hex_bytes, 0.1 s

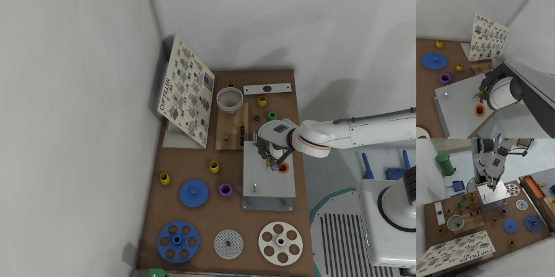R 115 960 534, 0 100 -2, -52 2 86, 7, tips 22 52 176, 33 81 178, 8 81 178, -15 61 80, -31 59 72. Base. Camera 1173, -8 84 54, 100 10 0

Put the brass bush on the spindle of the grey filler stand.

7F87FD821800800800FFF800800800800800800800800800800800800800800800800800800
